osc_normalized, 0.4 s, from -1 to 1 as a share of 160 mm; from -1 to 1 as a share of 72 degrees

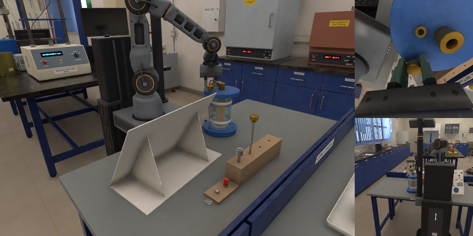R 245 223 1062, 0 0 -100, 76 65 0, 27. Base. Camera 875 -553 1334, -68 62 -39, 68 74 -3

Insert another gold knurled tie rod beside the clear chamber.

[0.009, -0.002, -0.016, 0.000, 0.000, 0.000, 0.99, 0.000, 0.000, 0.000]
